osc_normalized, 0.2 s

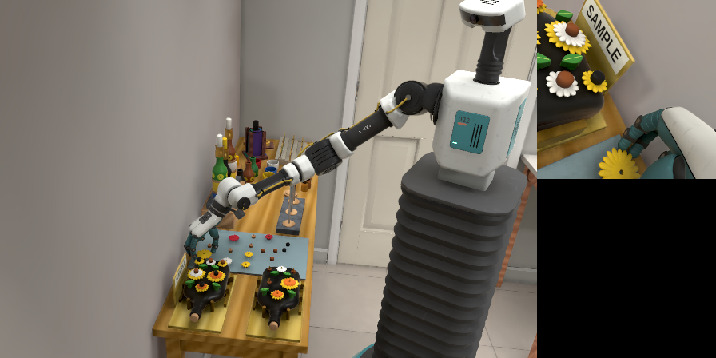R 416 -661 32, 1 0 -100, 89 -46 1, 48, tips 15 15 124, 24 78 126, 6 78 125, -9 40 61, -20 39 55. Base. Camera 1440 233 977, -75 -48 -45, -55 83 4

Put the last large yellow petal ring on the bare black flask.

[0.001, 0.017, 0.137, 0.000, 0.000, 0.000, 0.30, 0.000, 0.000, 0.000, 0.000, 0.000, 0.000, 0.000, 0.000, 0.000, -0.003, 0.000, -0.008, -0.004, 0.000, -0.006, 0.000, 0.000, 0.000]
